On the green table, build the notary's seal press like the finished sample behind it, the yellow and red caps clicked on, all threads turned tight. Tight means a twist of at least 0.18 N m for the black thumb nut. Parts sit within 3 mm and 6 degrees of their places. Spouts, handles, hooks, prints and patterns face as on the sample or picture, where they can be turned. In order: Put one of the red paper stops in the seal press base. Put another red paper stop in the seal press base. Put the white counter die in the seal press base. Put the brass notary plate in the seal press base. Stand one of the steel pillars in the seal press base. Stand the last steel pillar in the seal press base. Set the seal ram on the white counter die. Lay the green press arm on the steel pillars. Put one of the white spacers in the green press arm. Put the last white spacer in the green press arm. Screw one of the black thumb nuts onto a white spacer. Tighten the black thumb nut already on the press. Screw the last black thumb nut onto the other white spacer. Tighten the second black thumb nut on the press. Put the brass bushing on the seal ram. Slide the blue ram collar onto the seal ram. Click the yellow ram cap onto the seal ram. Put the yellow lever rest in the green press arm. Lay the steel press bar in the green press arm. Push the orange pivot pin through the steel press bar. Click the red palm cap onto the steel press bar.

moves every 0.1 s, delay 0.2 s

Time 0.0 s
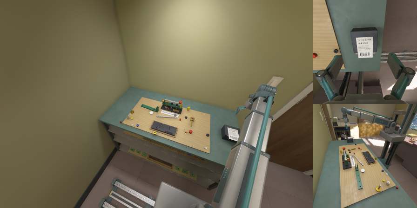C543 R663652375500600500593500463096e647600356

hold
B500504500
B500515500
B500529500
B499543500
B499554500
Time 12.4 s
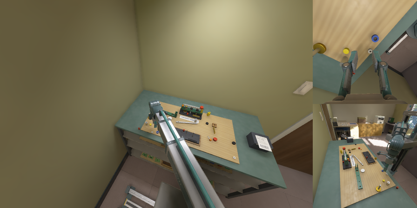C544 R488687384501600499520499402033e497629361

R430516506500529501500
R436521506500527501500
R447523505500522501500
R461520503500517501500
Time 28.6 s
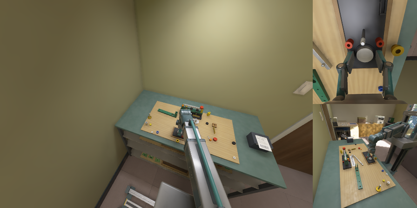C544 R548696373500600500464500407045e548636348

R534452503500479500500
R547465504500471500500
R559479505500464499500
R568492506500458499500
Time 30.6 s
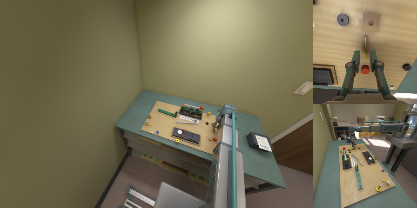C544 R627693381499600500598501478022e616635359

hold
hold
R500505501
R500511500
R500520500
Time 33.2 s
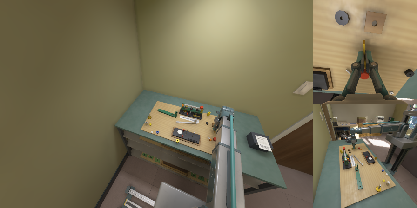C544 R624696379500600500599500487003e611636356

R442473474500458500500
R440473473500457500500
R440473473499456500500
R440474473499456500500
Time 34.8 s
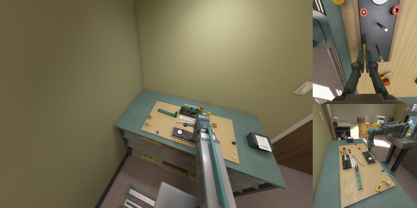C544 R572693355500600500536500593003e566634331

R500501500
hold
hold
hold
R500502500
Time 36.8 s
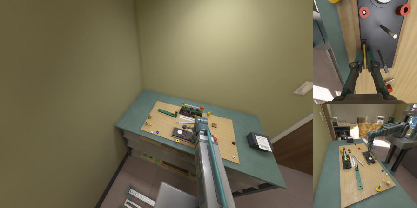C544 R572698355500600500536500593014e566638331

R500496500
R500490500
R500477500
R500461500
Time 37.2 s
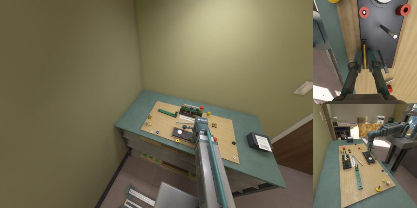C544 R572698355500600500536500593014e566637331

R498452501500500500524
R494451503
R484460507
R469473513
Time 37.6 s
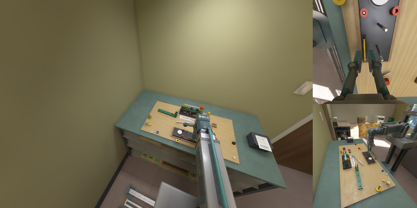C544 R571686355500600501536499593017e566627331

R454486520
R443495525
R436501528
R433505529
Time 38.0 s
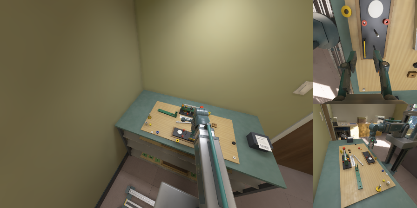C544 R562678359501600500536499593038e557622335

R431508530
R431509530500500501500
R431510530
R431511530
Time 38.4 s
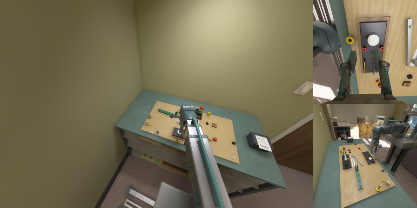C544 R541679368501600500536499593038e540623344

R431511530
R431510530
R431510530
R431510530
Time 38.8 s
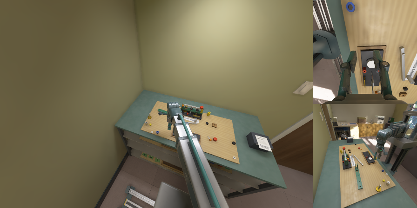C544 R520682378501600500536500593038e522626354

R431511530
R431511530
R432510529
R435510528
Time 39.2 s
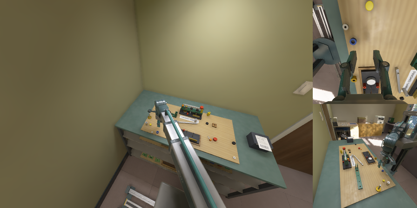C544 R499686387501600500536500593038e504629364

R444508524
R457507518
R472504511
R485502506
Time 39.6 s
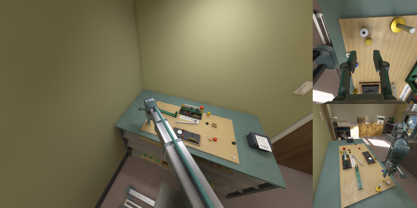C544 R479689395500600500536500593038e488631373

hold
hold
hold
hold
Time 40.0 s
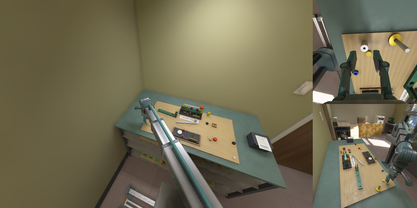C544 R474689397500600500536500593038e484632374

R501504500
R501508499
R501516499
R500522499
R500525499
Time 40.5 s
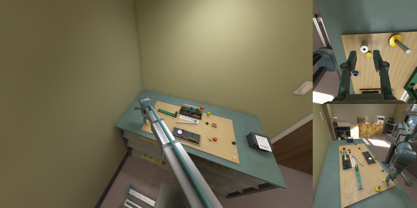C544 R474691397500600500536500593038e485633374

R500524500
R500519500
R500514500
hold
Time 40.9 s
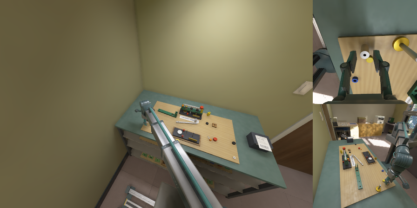C544 R474699397500600500536500593038e485640374

hold
hold
R500501500500500500462
hold
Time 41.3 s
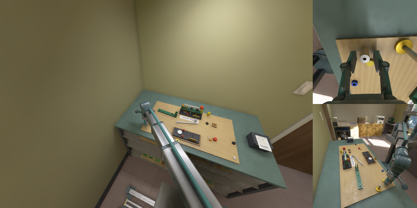C544 R474701397500600500536500593038e485641374

hold
hold
hold
hold
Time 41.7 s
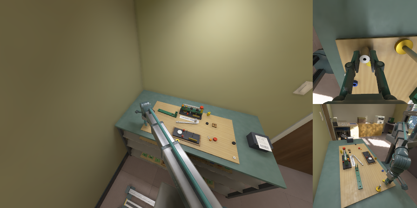C544 R474701397500600500536500593020e484642374

hold
hold
R501494500
R503487499
R510479496
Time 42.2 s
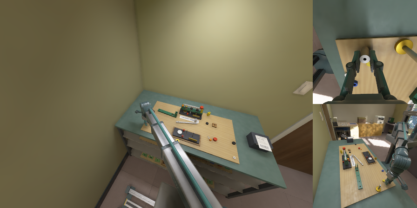C544 R474701397500600500536500593019e485641374

R520474493
R535474488
R548477484
R559481480
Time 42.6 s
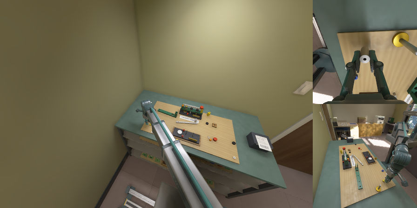C544 R479694395500600500536500593019e489635372

R564483479
R566484478
R566485477
R566485477
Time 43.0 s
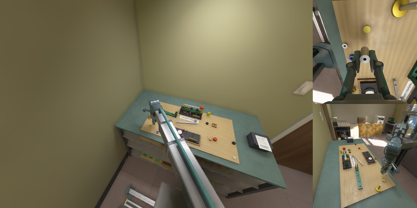C544 R498688389500600500536500593019e506630365

R567485477
R567484477
R567484477
R567484477
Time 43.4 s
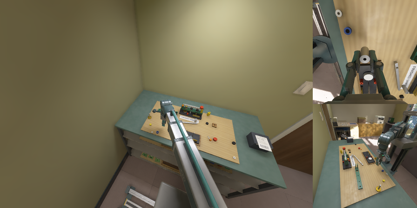C544 R519683382499600500536500593019e524626357

R566485478
R566485478
R566485477
R562488478
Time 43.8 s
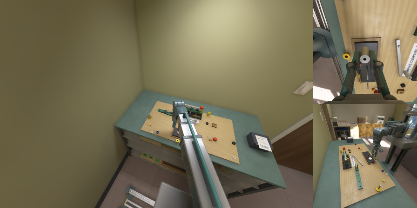C544 R539679376499600500536500593019e541622350

R556492481
R543499485
R530505490
R517506494
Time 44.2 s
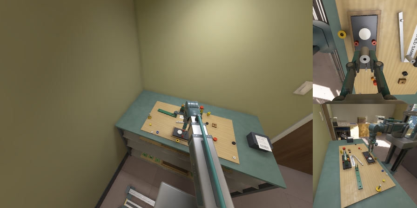C544 R557676370499600500536500593019e556620344

hold
R503502499
hold
hold
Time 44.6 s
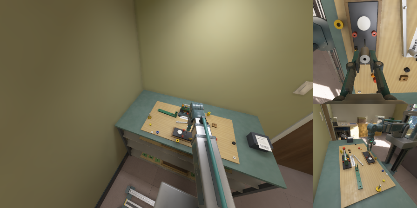C544 R562677368500600500536500593019e559621343

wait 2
R500502501
R499505501
R499508501
R499510500
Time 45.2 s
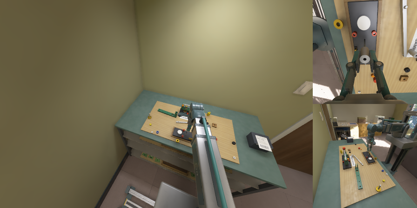C544 R562678368500600500536500593019e559622343

R500514500
R500520499
R500527500
R500532500
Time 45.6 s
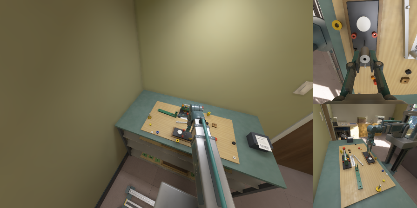C544 R561682368500600500536500593019e559625343

R500533500
R500531500
R500524500
R500517500
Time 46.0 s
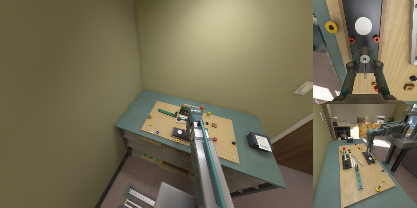C544 R561692368500600500536500593019e559633343

R500509500
hold
hold
hold
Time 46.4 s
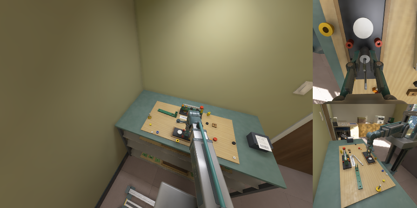C544 R561696368500600500536500593019e559637343

R500501500500500500511
hold
hold
hold
R500499500
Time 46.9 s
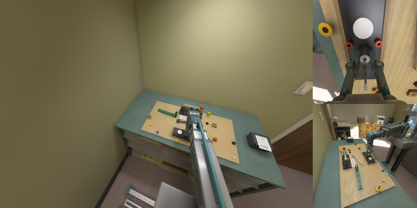C544 R561696368500600500536500593031e559637343

R500492500
R500483500
R500468500
R501455501500501500508
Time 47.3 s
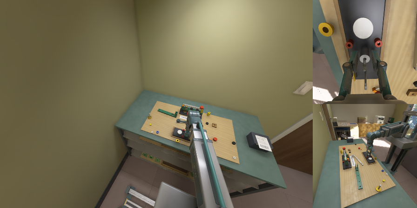C544 R561695368500600500536500593031e559636343

R504453504499505500500
R509459510499511500500
R517473521500522500500
R525487531500533500500
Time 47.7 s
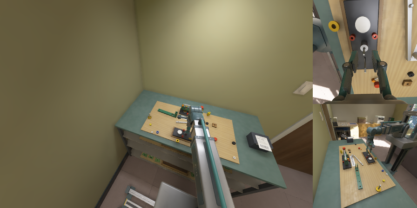C544 R562681369500600500540500592038e559625344

R531500539500542500500
R535509544500547500500
R537514546500549500500
R537516546500550500500
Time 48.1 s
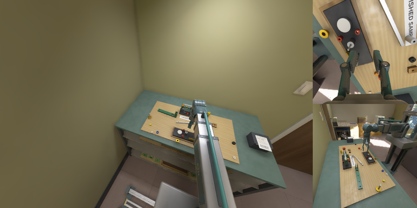C544 R571679380500600500572500570039e567623355

R538517546500550500500
R537518546500550500500
R536518544500549499500
R534517541500546499500
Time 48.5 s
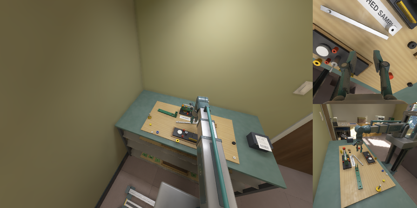C544 R582684394499600500597501524039e577627370

R527513533500537499500
R520509524500527500500
R511506514500516500500
R506503507
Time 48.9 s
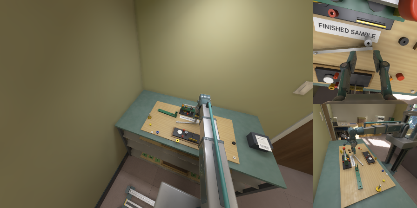C544 R591689405500600499598500481039e585631381

hold
R501500501
hold
hold
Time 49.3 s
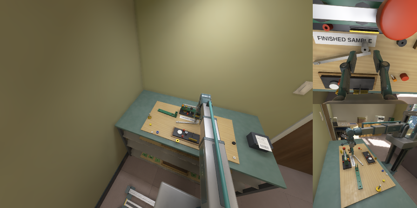C544 R593689407500600499597500474039e586632383

R500503500
R500508500
R500516500
R500522500
R500524500
R500523500
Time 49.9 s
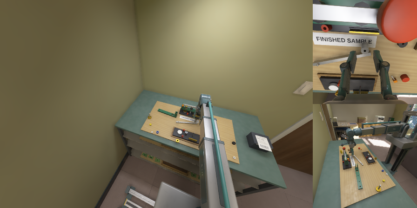C544 R593692407500600499597500474039e586635383

R500519500
R500514500
R500509500
hold
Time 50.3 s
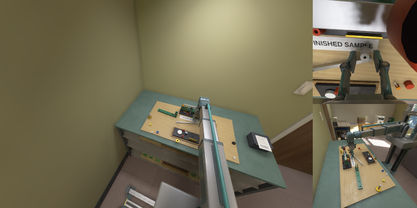C544 R593699407500600499597500474039e586640383

hold
R500500500501500500461
R500500500
hold
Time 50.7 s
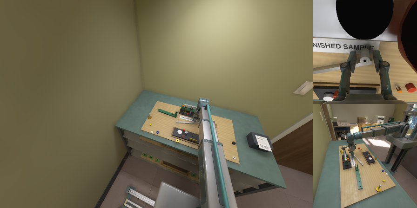C544 R593701407500600499597500474039e586641383

hold
hold
hold
hold
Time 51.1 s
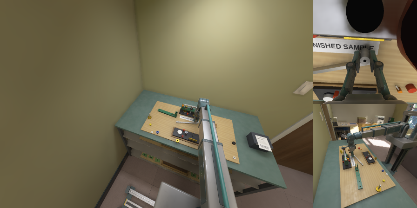C544 R593701407500600500597500474019e586641383

hold
R500493500
R500486498
R497475493
R493467485500499500500
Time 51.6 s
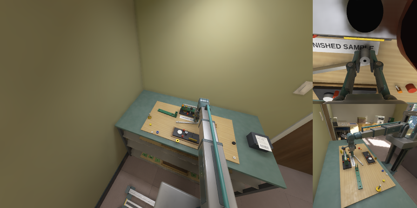C544 R593700407500600500597500474019e586640383

R486464470
R480465456500498500500
R475468444500497500500
R473469439
